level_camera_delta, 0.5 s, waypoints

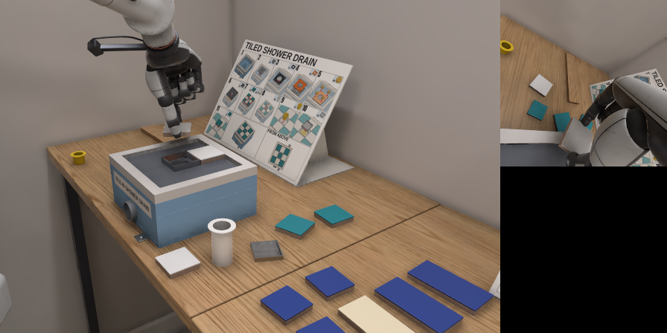R -158 337 981, 18 98 2, -9 0 100, 33, tips 21 29 176, 21 103 178, 9 64 89, -15 61 80, -31 59 72. Base. Camera 492, 0 41 91, 100 -1 0

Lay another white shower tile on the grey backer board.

R499483496500519500485t501512498i501488498m500500500r500500500l501499500
